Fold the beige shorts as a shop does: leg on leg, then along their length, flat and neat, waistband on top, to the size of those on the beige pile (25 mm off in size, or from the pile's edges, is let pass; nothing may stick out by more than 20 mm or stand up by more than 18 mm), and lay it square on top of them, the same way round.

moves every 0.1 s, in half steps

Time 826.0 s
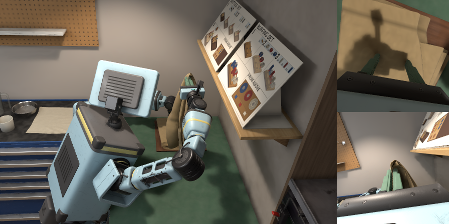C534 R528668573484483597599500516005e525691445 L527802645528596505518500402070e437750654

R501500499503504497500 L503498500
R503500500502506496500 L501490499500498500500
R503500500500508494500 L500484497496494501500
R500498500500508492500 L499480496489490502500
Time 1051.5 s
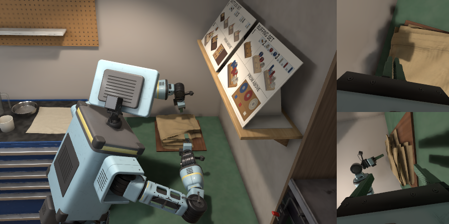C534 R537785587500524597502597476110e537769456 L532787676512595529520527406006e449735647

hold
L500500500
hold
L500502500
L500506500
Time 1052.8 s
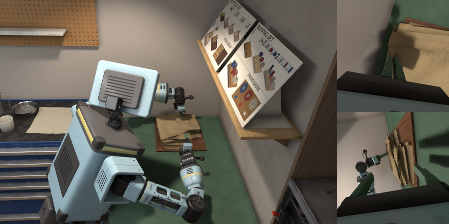C534 R537785587500524597502597476110e537769456 L532796677512594531520528406006e450738647

L501516501
L500514500
L500514500
L500508500
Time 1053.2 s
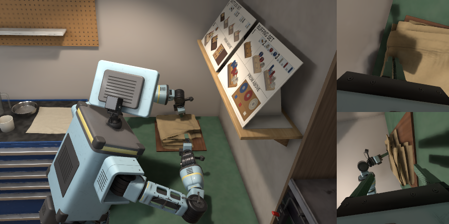C534 R537785587500524597502597476110e537770456 L532799677512594531520528406006e450739647

hold
hold
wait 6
L499490501
L497476500
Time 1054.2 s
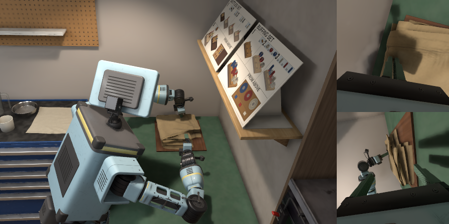C534 R537785587500524597502597476110e537770456 L532798677512594531520528406006e450739647

L492466500
L487464498
L480470499
L473478497
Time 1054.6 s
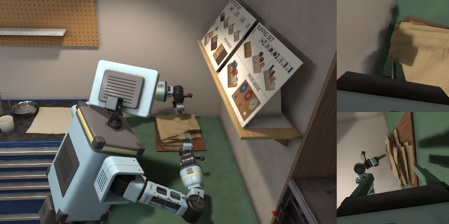C534 R537785587499524597502597476110e537770456 L530791677513594531520528406006e447736649

L458486495
L444490494497500500500
L438494494e439490528
L435498494497500500500
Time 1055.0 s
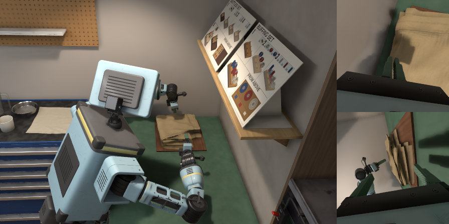C534 R537785587499524597502597476110e537769456 L519788675513595530520527406006e435734655

L435504494
L437510493
L449512495497500500500
L462516497
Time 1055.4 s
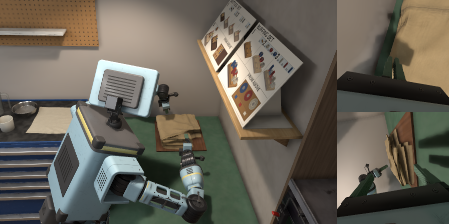C534 R537785587499524597502597476110e537769456 L506790674513595529520526406006e422735659

L476524497
L486528496
L493532498
L497530500
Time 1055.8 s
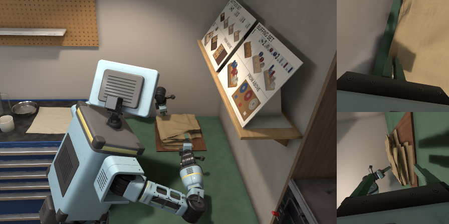C534 R537785587500524597502597476110e537769456 L502795673513595528520525405006e418737660

L500524500
L500516500
L500510500
hold
